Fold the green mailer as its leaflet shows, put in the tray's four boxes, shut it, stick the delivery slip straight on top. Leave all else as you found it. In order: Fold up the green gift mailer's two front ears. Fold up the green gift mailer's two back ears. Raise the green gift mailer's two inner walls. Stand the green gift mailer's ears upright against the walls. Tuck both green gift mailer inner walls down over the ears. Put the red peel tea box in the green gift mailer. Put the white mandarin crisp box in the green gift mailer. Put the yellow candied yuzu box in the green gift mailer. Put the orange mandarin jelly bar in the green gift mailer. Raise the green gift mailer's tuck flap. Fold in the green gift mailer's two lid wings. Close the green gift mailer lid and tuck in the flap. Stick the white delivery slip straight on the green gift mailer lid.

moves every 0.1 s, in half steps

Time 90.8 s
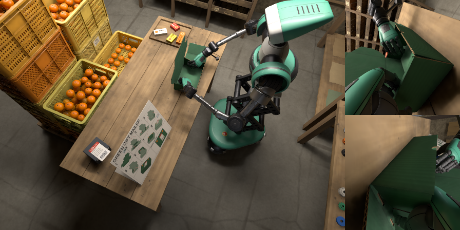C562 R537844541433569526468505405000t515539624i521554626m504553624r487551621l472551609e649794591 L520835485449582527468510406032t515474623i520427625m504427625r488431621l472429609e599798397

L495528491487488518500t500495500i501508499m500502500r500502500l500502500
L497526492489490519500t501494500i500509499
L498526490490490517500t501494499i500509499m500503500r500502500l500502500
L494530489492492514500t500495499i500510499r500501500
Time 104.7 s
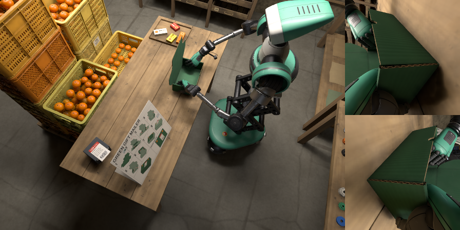C562 R534844543442576529463507407007t513536624i521557625m504558625r487558621l473556609e643794590 L516844484436576509478493403007t514464623i521443625m504441624r487442621l472443609e600801400

R491488509500496515500t499500500i500501500m500501500r500501500l500501500 L488492497508504512500t499500500i500499500m500499500r500499500l500499500
R491482509501496513500t498499499m500502500r500502500l500502500 L489486495507504510500t498501500i500498500m500499499r500498500l500498500
R495476506499496508500t498501499i500499500m500499500r500499500l499500500 L493480497506504507500t498498499i500501499m500500499r500500499l499500500
R498462504t499500500i500499500m500500499r500500499l499500500 L497464497t499500500i500501500m500500499r500500499l499500500
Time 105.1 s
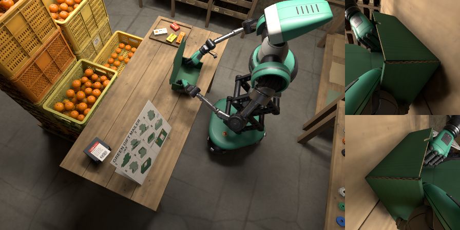C562 R533840544437573527464504407009t512535623i522559626m504559625r487559621l472558609e644793592 L515841484433573513476496403008t512464623i522441625m504441624r487441621l472442609e600800398

R499442502498498499500t500497500i500502499m500503499r500503500l500503500 L499444497500502500500t500503500i500498500m500497500r500497500l500497500
R499422502497500497500t501494501i499507499m500507500r500506500l501510500 L497422497498500495500t500504500i499496500m500496500r500495501l500497500
R501414503496500494500t502494501i499508500r500507500l500510500 L497412497499500493500l501496500
R516434509499500493500t502496501i499506500m500503501r500504500 L509434484499500493500i500497499m500499500l500497500
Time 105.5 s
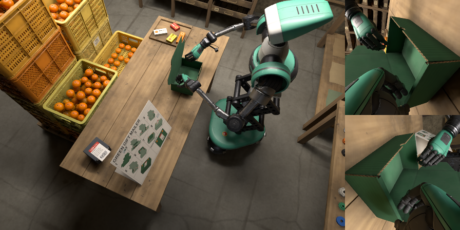C562 R533823545439575526465504406021t513530624i521566625m504565625r487565621l473567610e643787596 L515825484435575513476496403016t512468623i521438625m504437624r487436622l472438609e597796396

R531466514499500493500i500501500 L518468471499500493500t501502501i500498500m500499501r500498500l500493500
R526498510t501499500 L515500476t502503501
R512518503 L507518490i500499501m500499501
R502530501i500499500 L501528498m500499501
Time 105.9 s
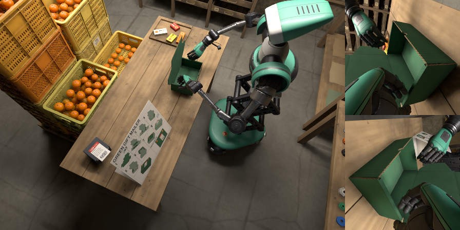C562 R538824546441576526465504406022t514529624i521566625m504566625r487566621l472568610e645784599 L518825479437576513476496403020t514471624i521436625m504436625r487435622l472432609e598794392

R497530501l500499500 L498530499t501501500i500499500
R500530500 L499536497
R501538503 L497544497i501497501
R498540504i501502502 L497544497
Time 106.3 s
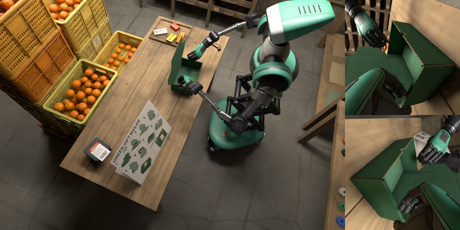C562 R538825545438575525465502406021t514529624i519563624m504566625r487566621l472568610e646785598 L518826480435575515476498403020t515471624i519438623m504435625r487435622l472432609e599795392

Ri503503502 Li502495502
Ri503504502 Li503494503
Ri504506502 Li503493503
R499530508 L495536496i504493503
R497500507i505507503 L495510498i504492503
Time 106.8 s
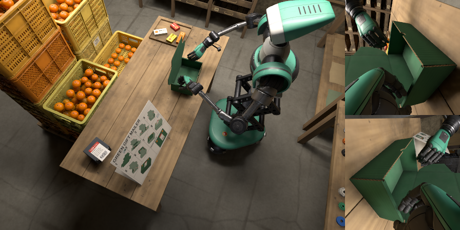C562 R538825545438575525465502406021t514529624i519563624m504566625r487566621l472568610e646786598 L518826480435575515476498403020t515471624i519438624m504435625r487435622l472432609e599795392

R497468507t501498500i504509503m500501500r500501500l500502500 L495480498i505492503
R501450512505492494500i504507502 L496450500i505492503
R508446521507484494500t500498500i499501499m500502500r500502500l500502500 L497420501i502498501
R521466531510476492500t500496500i498500498m500504500r500504500l500504500 L502410501i498504499
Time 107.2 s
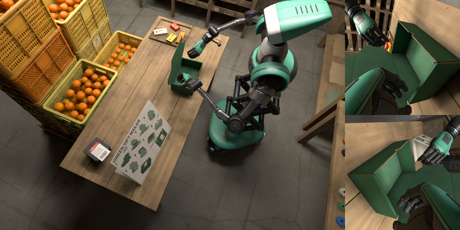C562 R538817548441577524470507405027t515527624i523571627m504567625r487567621l472569610e645780602 L517817480437577513476496403024t515471624i524430627m504435625r487435622l472432609e596792391

R523480541511470490500t500498500i498498499m500502500r500502500l500502500 L502416501i497505498e476484505
R522486547511466490500t500494500i499503499m500505500r500505500l500505500 L500448500
R523484552509466489500t500497500i500502500m500502500r500502500l500502500
R526480554511468490500t500493500i500507500m500507500r500507500l500507500
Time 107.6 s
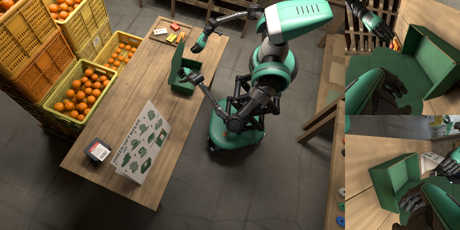C562 R543813557441579516494515401035t515522624i521572625m504572625r487572621l472574610e647772606 L517805480437577512476496403021t515471624i521435625m504435625r487435622l472432609e593790392

R533476554511468490500t500498500i500502500m500502500r500502500l500502500
R537472559511466490500t500493500i500506500m500507500r500507500l500507500 L502500501
R540470562512466488500t500498500i500501500m500502500r500502500l500502500
R545468566512466488500t500493500i500507500m500507500r500507500l500506499
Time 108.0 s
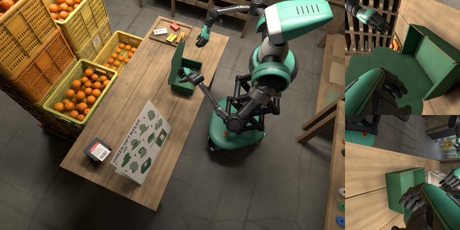C562 R551807569444582508520523405046t515516624i521577625m504578626r487578621l472580610e651765609 L517805480437577512476496403021t515471624i521435625m504435625r487435622l472432609e592790392

R548466568511468490500t500498500i500502500m500501500r500501500l500501499
R555464569513468491500t500493500i500507500m500506500r500506500l500504500
R561464569513466491500t500498500i500502500m500501500r500502500l500502500
R565466569511466490500t500493500i500506500m500507500r500507500l500507500
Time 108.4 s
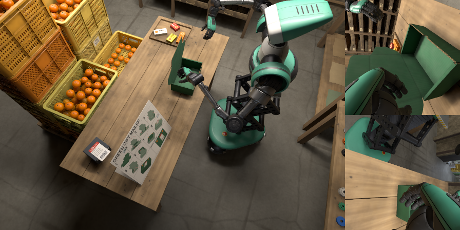C562 R563800583447585502544529415056t515511624i521583626m504582626r487583621l472584609e656757612 L517805480437577512476496403021t515471624i521435625m504435625r487435622l472432609e592790392

R570468569511466490500t500498500i500501500m500502500r500502500l500503500
R575472567510466492500t500493500i500506500m500507500r500506500l501503500
R581474563509464491500t500493500i500507500m500507500r500507500l500504499
R585478560508464493500l500505499
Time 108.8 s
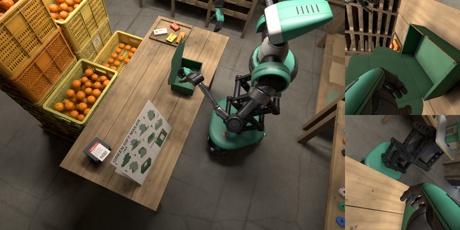C562 R579793596452588494565531431069t515505624i521589626m504589626r487589622l473590609e665746612 L517805480437577512476496403021t515471624i521435625m504435625r487435622l472432609e592790392

R586482557507464494500l500504498
R589488551507464494500
R585492545507466494500e548438480
R553496528503478497500l499503499
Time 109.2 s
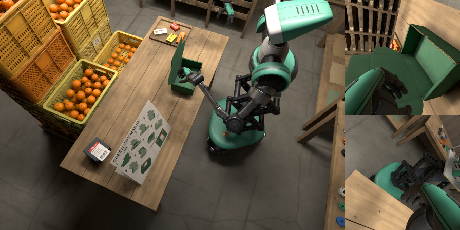C562 R597790606457589487581532451075t515502624i521592626m504592626r487593621l474591609e676730609 L517805480437577512476496403021t515471624i521435625m504435625r487435622l472432609e592790392

R519500511
hold
hold
hold
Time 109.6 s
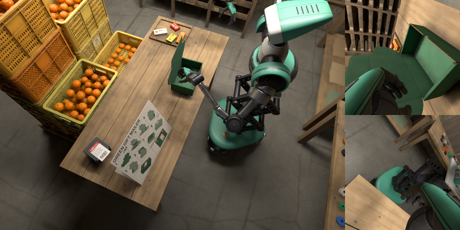C562 R599790608458590486583532455075t515501624i521592626m504592626r487593621l473593608e678729608 L517805480437577512476496403021t515471624i521435625m504435625r487435622l472432609e592790392

hold
hold
hold
hold
B500499502
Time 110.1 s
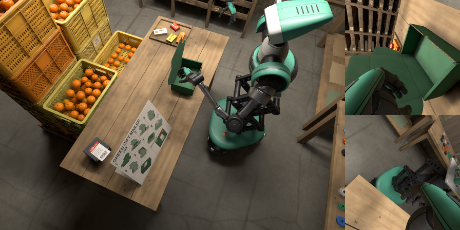C562 R600790608458590486583532454075t515501624i521592626m504592626r487593621l473593608e678729608 L517805480437577512476496403021t515471624i521435625m504435625r487435622l472432609e592790392

B498496510
B496491520
L502498501 B495485531
B494480540
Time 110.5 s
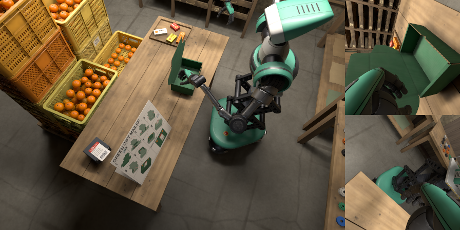C562 R595790607459590484585532459075t515501624i521592626m504592626r487593621l473593608e673729613 L520805475436577509481496402021t515471624i521435625m504435625r487435622l472432609e599790392

B492476550
B491473558
B490470566
B489467572
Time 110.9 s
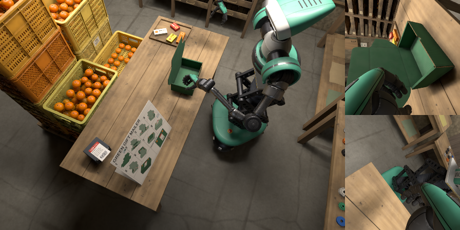C562 R581790606462590477591532474075t515501624i521592626m504592626r487593621l473593608e657729624 L529805464436577498497496400021t515471624i521435625m504435625r487435622l472432609e621790394

B489464577
B489462580
B488461581
B488461582
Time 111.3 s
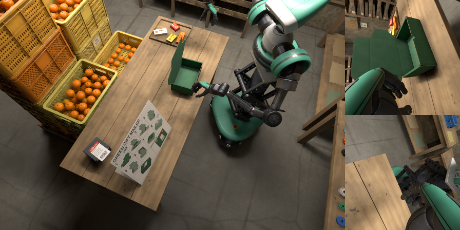C562 R562790601468590469595532495075t515501624i521592626m504592626r487593621l473593608e632729636 L544805450438577484520496402021t515471624i521435625m504435625r487435622l472432609e650790404

B489462581
B489463579
B489465574
B489468569
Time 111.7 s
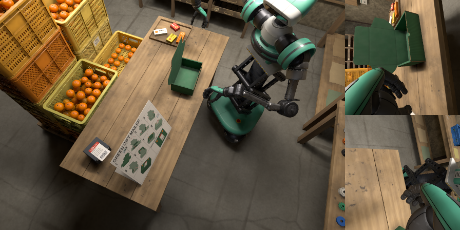C562 R545790592476590462593532517075t515501624i521592626m504592626r487593621l473593608e605729642 L563805441443577470542496410021t515471624i521435625m504435625r487435622l472432609e676790420

B491471563
B492474555
B493478546
B494483537
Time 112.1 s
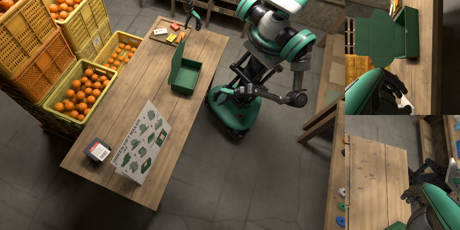C562 R534790583483590459589532532075t515501624i521592626m504592626r487593621l473593608e585729642 L577805437449577461557496418021t515471624i521435625m504435625r487435622l472432609e692790435

B495488527
B497493516
hold
R501498498
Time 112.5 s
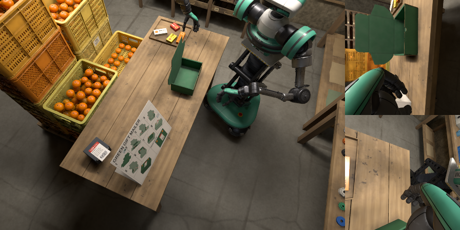C562 R532790579485590458587532537076t515501624i521592626m504592626r487593621l473593608e579729641 L582805436451576458561496421021t515471624i521435625m504435625r487435622l472432609e697790440

hold
hold
hold
R497498503507512503500 L542498499510488493500t500502500i500499500m500498500r500498500l500499500
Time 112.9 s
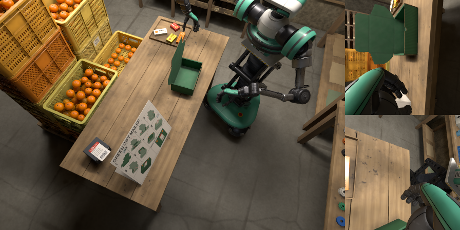C562 R532790579485590458587532537076t515501624i521592626m504592626r487593621l473593608e579729641 L581805435451577458561496421021t515471624i521435625m504435625r487435622l472432609e697790440

R494498504516526509500 L587498493520478489500t500503500i500497500m500497500r500497500l500497500
R494496504519532511500 L605500486525474487500t500503500m500497500r500497500
R497494503517534510500 L603502485526474486500t500502500m500498500r501498500
R497494503515534511500 L596506482526474486500t500503500i500498500m500498500r501497500l500498500
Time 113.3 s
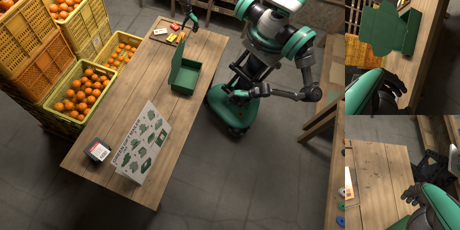C562 R530790580472592474592534522076t515501624i521592626m504592626r487593621l473593608e579728641 L601806433465587464574502432027t515474624i521432625m504432625r487431622l472429609e714784440

R494494504515534511500 L591508479528474486500i500498500m500498500l500498500e577460513
R497494503513534510500 L589508479528476486500t500503500i500497500m500497500r500497500l500497500e568466520
R499492502512534512500 L589508483529476485500e563474526
R501490503509536513500 L587508491527474484500t501502500i500498500m500498500r500498500l500498500e554488535
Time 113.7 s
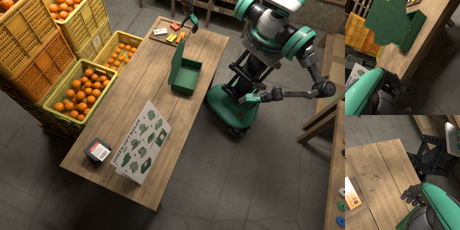C562 R528789582460591492592540502076t515501624i521592626m504592626r487593621l473593608e580726641 L620808430479595478585506447033t514477624i521429625m504429626r488428622l472426609e730777444

R501492503509536513500 L585508501525472483500
R501492503508536512500 L586506515524472485500
R503492503506534511500 L587504526523470484500
R502490505505534513500 L587502540520470485500
